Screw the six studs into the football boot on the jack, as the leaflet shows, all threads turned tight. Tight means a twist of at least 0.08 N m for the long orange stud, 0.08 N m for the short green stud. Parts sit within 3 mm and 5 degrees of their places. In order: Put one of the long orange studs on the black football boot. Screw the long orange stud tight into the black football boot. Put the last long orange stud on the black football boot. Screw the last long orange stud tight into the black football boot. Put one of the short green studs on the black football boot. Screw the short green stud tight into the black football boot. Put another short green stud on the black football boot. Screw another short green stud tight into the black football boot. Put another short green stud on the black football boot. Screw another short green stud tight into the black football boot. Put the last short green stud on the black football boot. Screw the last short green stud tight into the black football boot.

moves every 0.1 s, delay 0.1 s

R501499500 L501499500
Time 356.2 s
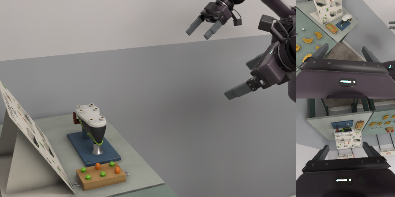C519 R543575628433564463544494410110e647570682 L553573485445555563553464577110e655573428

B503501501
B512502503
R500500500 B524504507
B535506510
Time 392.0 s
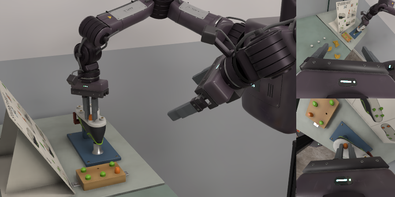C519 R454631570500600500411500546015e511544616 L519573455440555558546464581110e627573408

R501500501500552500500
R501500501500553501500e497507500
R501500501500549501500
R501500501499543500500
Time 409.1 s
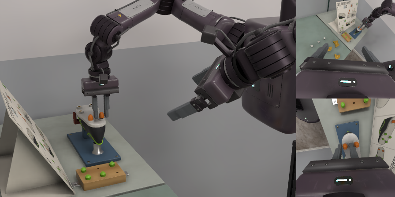C519 R462631573500600500410500457024e515541622 L519573455440555558546464581110e627573408

R501500501500446500500e498500497
R501499501500446501500e498503499
R501499501500447501500
R501499501501446500500e498500497
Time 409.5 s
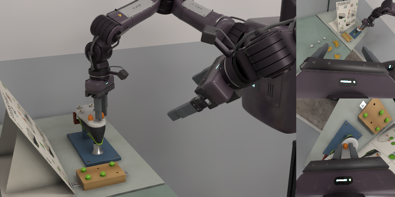C519 R462631573500600500461500408024e516541622 L519573455440555558546464581110e627573408

R501499500501446500500
R501500500500446500500e498500497
R501500501500446500500e499502499
R501499501500446500500
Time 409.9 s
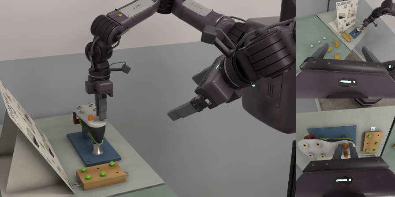C519 R462631573500600500552500414024e516540622 L519573455440555558546464581110e627573408

R501499501500446500500e498502498
R501499500500446500500
R501500501500446500500e498502498
R501499501501446500500
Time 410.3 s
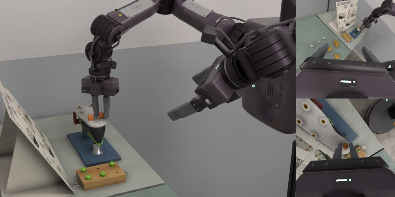C519 R462631573500600500598500481024e516540622 L519573455440555558546464581110e627573408

R501499501501446500500
R501499500500446500500
R501499500500459500500
R501500501500481500500
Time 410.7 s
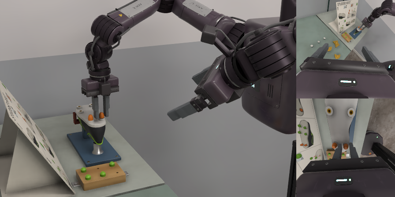C519 R462631573500600500580500560024e516539621 L519573455440555558546464581110e626573408

hold
hold
hold
R501499500500500500476
hold
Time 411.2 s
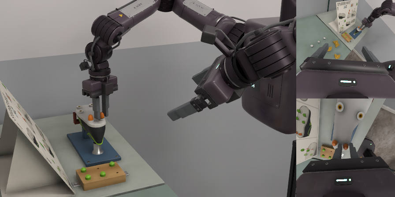C519 R462631573500600500568500573024e516538621 L519573455440555558546464581110e626573408

R501499501
hold
hold
hold
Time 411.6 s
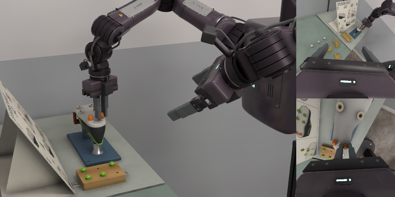C519 R462631573500600500568500573016e516538621 L519573455440555558546464581110e627573408

hold
hold
R501499501500513500500
R501499501500535500500
R501500501499549500500
